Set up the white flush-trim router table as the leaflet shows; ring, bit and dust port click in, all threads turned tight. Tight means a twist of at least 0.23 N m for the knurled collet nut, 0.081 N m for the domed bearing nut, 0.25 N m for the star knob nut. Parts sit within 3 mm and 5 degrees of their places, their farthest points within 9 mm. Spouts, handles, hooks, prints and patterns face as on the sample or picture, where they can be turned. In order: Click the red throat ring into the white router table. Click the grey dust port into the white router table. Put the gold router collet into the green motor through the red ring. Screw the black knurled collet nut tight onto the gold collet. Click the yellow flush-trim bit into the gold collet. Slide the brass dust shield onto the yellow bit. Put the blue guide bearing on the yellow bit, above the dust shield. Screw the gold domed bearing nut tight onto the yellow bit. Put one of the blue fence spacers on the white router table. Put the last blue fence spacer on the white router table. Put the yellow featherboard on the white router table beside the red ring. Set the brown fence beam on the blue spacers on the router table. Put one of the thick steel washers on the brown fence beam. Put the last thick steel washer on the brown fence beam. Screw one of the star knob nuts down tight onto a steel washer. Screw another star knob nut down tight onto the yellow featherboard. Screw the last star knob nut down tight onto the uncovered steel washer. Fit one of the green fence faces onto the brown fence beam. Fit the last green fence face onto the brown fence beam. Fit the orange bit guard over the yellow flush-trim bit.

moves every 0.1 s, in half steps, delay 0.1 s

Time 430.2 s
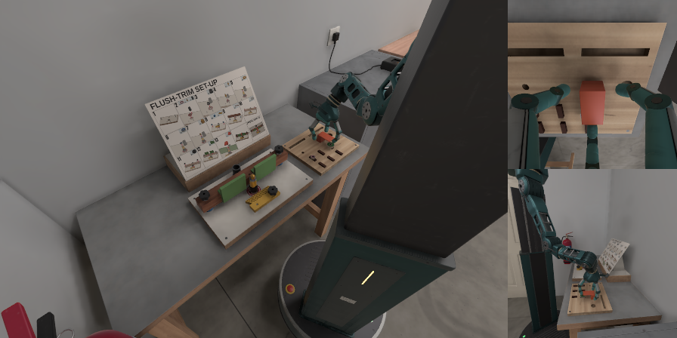C547 R571672462504600494599496515078t500454653i541524653m457525652e588602403

Rt500505500i496497500
Rt500505500i495497500
Rt500506500i495497500
Rt500506500i495497500
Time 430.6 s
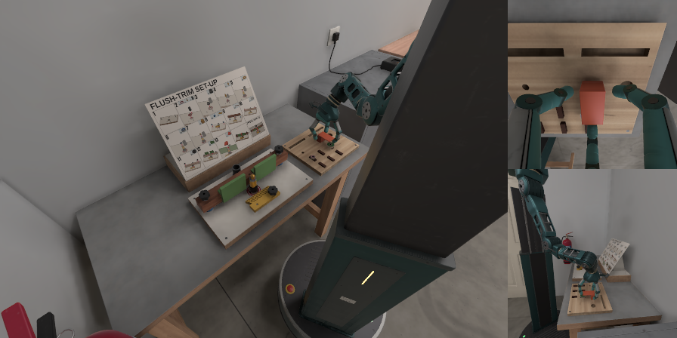C547 R571672462504600494599496515072t500460653i536521653m456525652e588602403

Rt500506500i495497500
Rt500506500i495497500
Rt500506500i495497500
Rt500506500i495497500
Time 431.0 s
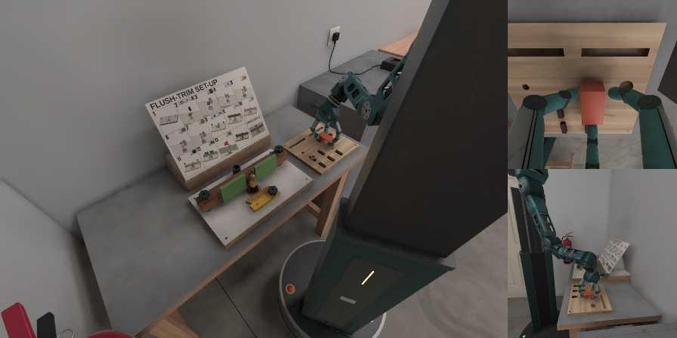C547 R571672462504600494599496515061t500469653i530517653m456525652e588602403

Rt500506500i495497500
Rt500501500i495497500
Rt500502499i498499499m501499500
Rt500507497i493496497m508495499
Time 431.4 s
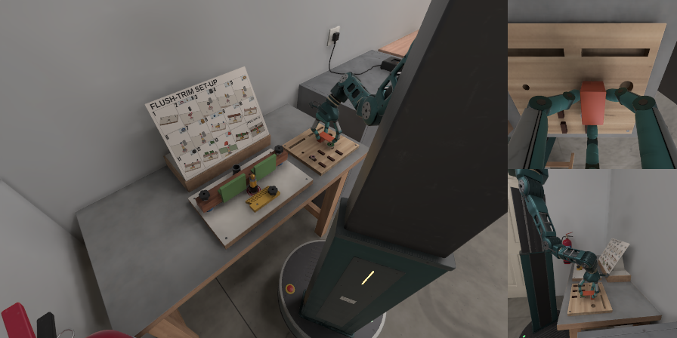C547 R571672462504600494599496515057t500471653i526515653m456525652e588602403

Rt500513495i487493494m515491498
Rt500515494i483490492m518489496
Rm517490497
hold
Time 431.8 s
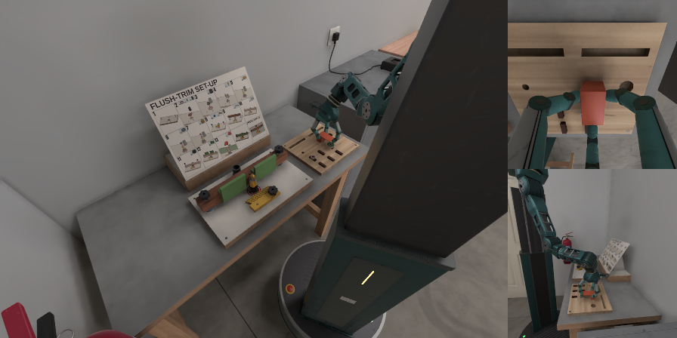C547 R571672462504600494599496515053t500473652i525515652m458524652e588602403

Rt500514495
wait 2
R500484500
R498464499
R491446492
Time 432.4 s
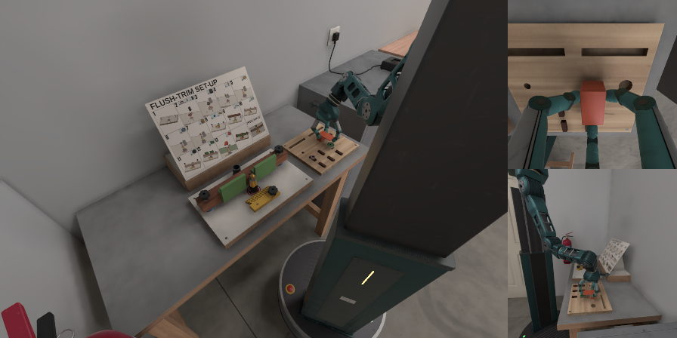C547 R571667462504600494599496515053t500473652i525515652m458524652e588603402

R480436483502500501500
R458438466
R438446449502500501500
R426452442502500501500
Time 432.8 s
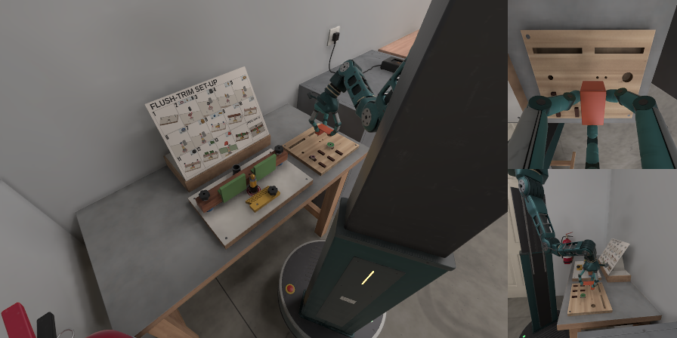C547 R563656456504600496599497515053t500473652i525515652m458524652e585606395

R423452439503500503500
R423452439
R425454440502500504500
R425454440502500504500
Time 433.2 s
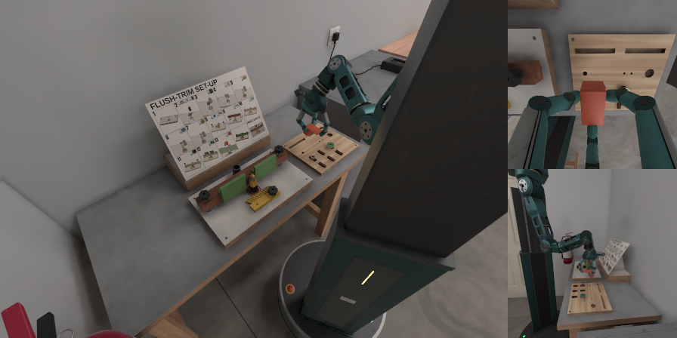C547 R545645441502600498599498515053t500473652i525515652m458524652e582608387

R425454440502500504500
R422454441503500503500
R423456439503500503500
R422462438502500504500
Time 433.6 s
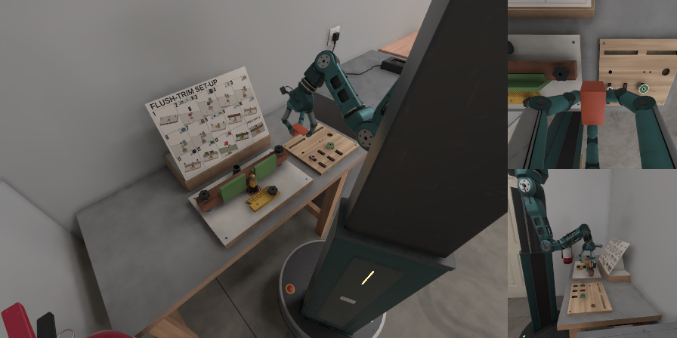C547 R530636430501600501599499515053t500473652i525515652m458524652e578608383

R420466437502500504500
R417476437
R418486435502500504500i484490493
R416498436502500504500
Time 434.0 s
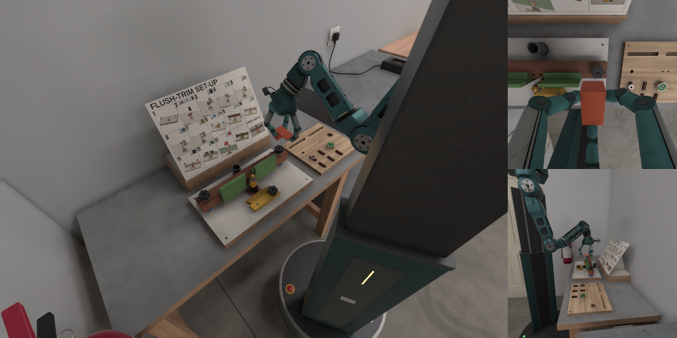C547 R511631415498600502599501515053t500473652i525515652m458524652e573608380

R415508433503500503500i484490493
R417516434503500503500t500513495i484490493
R418522435503500505500i484489493
R426530442i485489493
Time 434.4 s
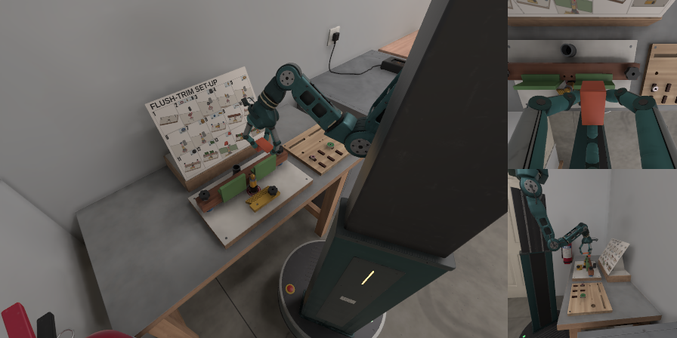C547 R493635401497600505599502515053t500473652i525515652m458524652e567607377

R439540452502500504500i485489493
R462550471i485489493
R485556487i485489493
R497552497i485489493
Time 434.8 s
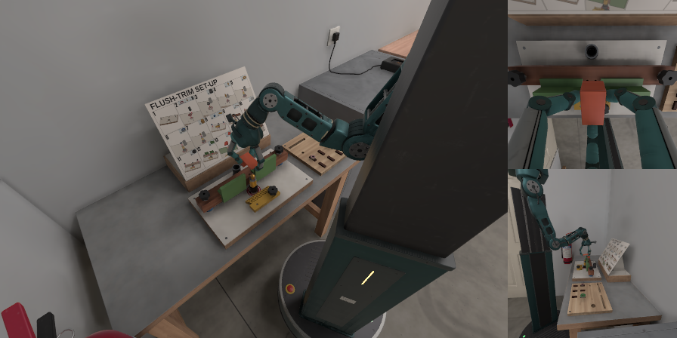C547 R486646396496600505599503515053t500473652i525515652m458524652e565607374

R502542501i485489493
R502524501i485489493
Ri485489493
Ri485489493
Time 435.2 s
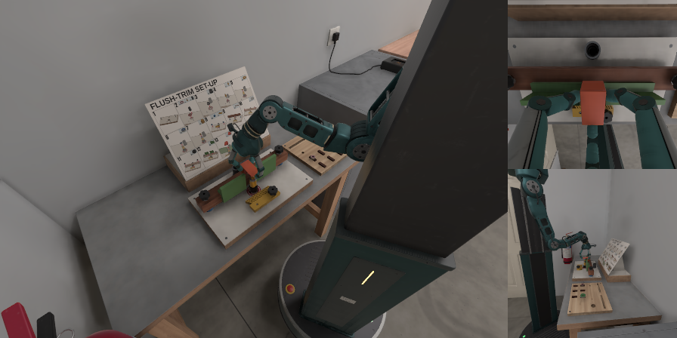C547 R486650396495600505599504515053t500473652i525515652m458524652e567607374

Ri485489493
Ri485489493
R499500502492500494500i485489493
R499502502485498487500i485489493
R497506503485498487500i485489493
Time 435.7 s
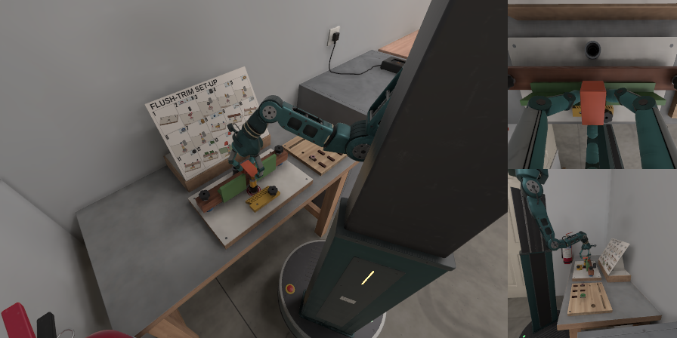C547 R486650396498600502599501515053t500473652i525515652m458524652e564606376

R497512503489500491500i485489493
R499514502494500495500i485489493
R501512498i485489494m516490497
R501508498i485489494m516490497
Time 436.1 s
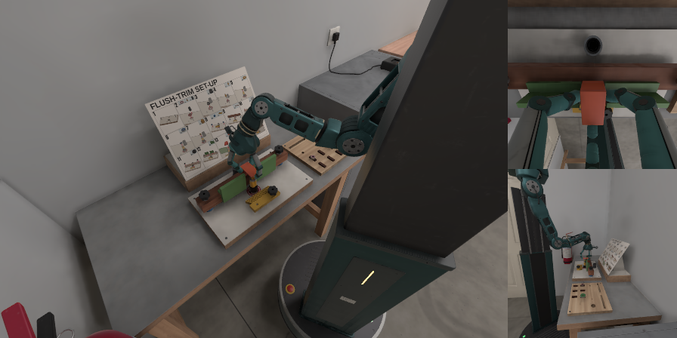C547 R485652396504600495599497516053t500473652i525515652m458524652e561605377

Ri485489494m516490497
Ri485489494m516490497
Ri485489494m516490497
Ri485489494m516490497
